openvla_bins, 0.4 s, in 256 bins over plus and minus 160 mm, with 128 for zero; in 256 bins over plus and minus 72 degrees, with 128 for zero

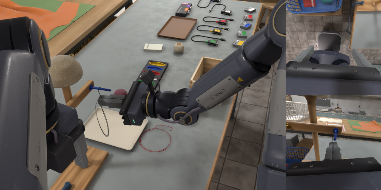R -103 14 809, -92 -6 38, 30 -72 63, 0. L -125 136 442, 5 79 61, 47 -56 69, 110. Camera 721, -5 -79 -61

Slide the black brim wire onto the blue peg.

128 128 128 128 128 128 0 128 128 128 128 128 128 255
